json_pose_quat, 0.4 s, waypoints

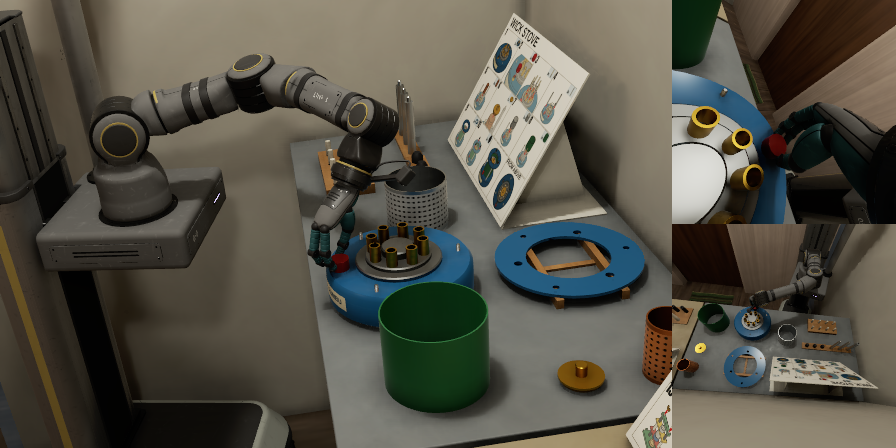R 477 -249 75, -1 0 -100, -67 -74 0, 15, tips 1 27 103, 21 56 105, 5 54 104. Base. Camera 693 -1377 734, -16 87 -46, 99 13 -10
{"arm": {"position": [0.477, -0.249, 0.075], "rotation": [0.002, 0.933, -0.360, -0.002], "gripper": 0.015, "thumb": [0.001, 0.027, 0.103], "index": [0.021, 0.056, 0.105], "middle": [0.005, 0.054, 0.104]}, "base": [0.000, 0.000, 0.000]}

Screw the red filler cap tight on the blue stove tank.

{"arm": {"position": [0.479, -0.250, 0.076], "rotation": [0.000, 0.934, -0.358, -0.001], "gripper": 0.020, "thumb": [0.001, 0.024, 0.103], "index": [0.021, 0.059, 0.105], "middle": [0.005, 0.057, 0.104]}}
